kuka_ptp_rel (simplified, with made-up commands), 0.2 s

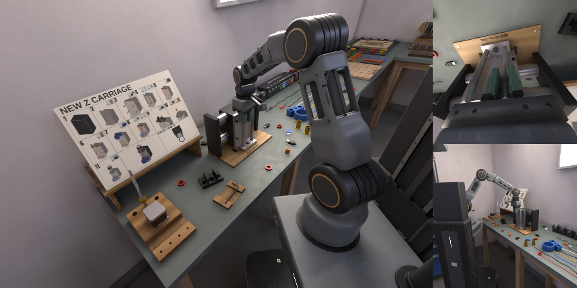R joints 71 26 97 0 56 -23, 210 -448 185, 1 -1 -100, 75 66 0, 16. Torso joints 479. Base. Camera 337 301 637, 0 -80 -61, -100 6 -8

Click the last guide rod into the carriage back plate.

PTP_REL {A1 0.02, A2 -0.90, A3 -0.24, A4 0.00, A5 1.08, A6 -0.02}
GRIP(0.0)
